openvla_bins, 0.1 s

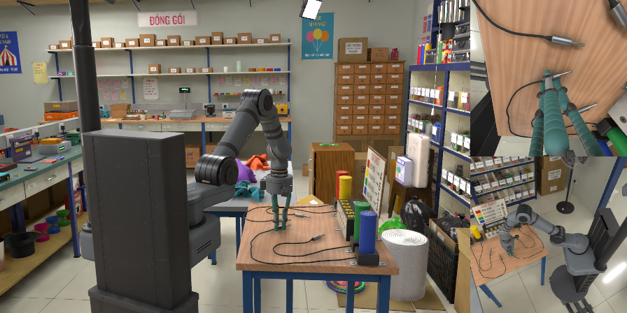R 167 265 1550, 2 98 20, 65 -16 74, 20. Base. Camera 591, -2 -98 -20

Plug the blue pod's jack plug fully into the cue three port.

128 124 127 128 128 128 18 128 128 128
